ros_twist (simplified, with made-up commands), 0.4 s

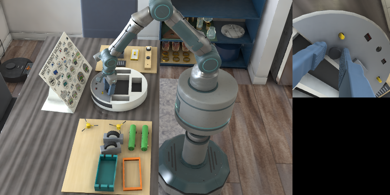R 563 20 845, 12 -16 -98, 54 -81 20, 31. Base. Camera 338 1475 2103, 0 -74 -67, -100 -2 2

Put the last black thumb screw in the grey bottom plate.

twist: {linear: {x: -0.007, y: -0.013, z: 0.045}, angular: {x: 0.00, y: 0.00, z: 0.08}}
gripper: {position: 0.031}
cmd_vel: {linear: {x: 0.000, y: 0.000}, angular: {z: 0.000}}
